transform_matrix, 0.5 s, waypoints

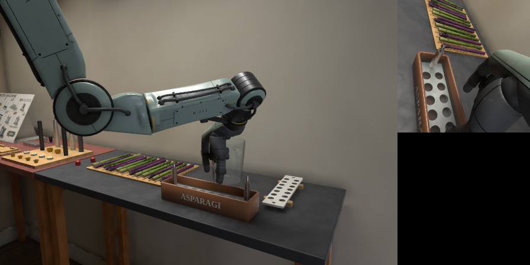R 524 -159 98, -1 4 -100, 58 82 2, 45, tips 19 13 148, 20 100 150, 8 53 90, -13 48 80. Base. Camera -129 -569 354, 80 56 -18, 57 -82 0
matrix: -0.817 0.577 -0.013 0.524 0.576 0.816 0.038 -0.159 0.032 0.024 -0.999 0.098; gripper: 0.045; thumb: 0.019 0.013 0.148; index: 0.020 0.100 0.150; middle: 0.008 0.053 0.090; ring: -0.013 0.048 0.080
base: 0.000 0.000 0.000

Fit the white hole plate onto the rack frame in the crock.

matrix: -0.361 0.932 -0.025 0.575 0.925 0.361 0.115 -0.206 0.116 0.018 -0.993 0.105; gripper: 0.046; thumb: 0.019 0.012 0.148; index: 0.020 0.101 0.150; middle: 0.008 0.053 0.089
